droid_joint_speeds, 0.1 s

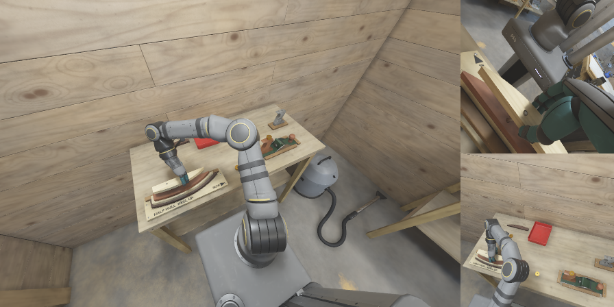R joints 22 58 70 85 -28 101 -137, 384 156 992, -1 5 -100, -99 -15 0, 28, tips 14 16 105, 18 57 105, 4 57 105. Torso joints 587. Base. Camera 8 125 1553, 57 -28 -77, -44 -90 0

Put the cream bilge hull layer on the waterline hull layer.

[-0.01, 0.03, -0.02, 0.00, -0.03, -0.03, 0.00, 0.84, 0.000, 0.000, 0.000, 0.000, 0.000, 0.000, 0.000, 0.000, 0.000, 0.000, 0.000, 0.000, 0.00]
